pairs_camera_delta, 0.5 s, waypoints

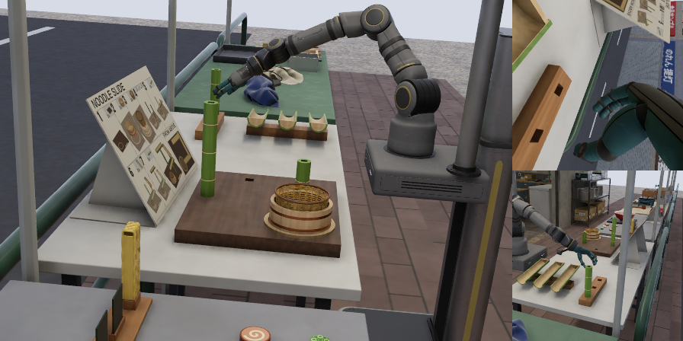R -101 -242 2097, -62 50 60, -58 22 -78, 49, tips 12 9 104, 18 70 105, 4 70 105. Base. Camera 582, 6 -95 -32

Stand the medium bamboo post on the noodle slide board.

position x=-2 y=-25 z=+96 rotation rx=-0.6 ry=+12.2 rz=+4.2 thumb thumb_x=+0 thumb_y=+0 thumb_z=+0 index index_x=-1 index_y=+0 index_z=+0 middle middle_x=+0 middle_y=+0 middle_z=+0
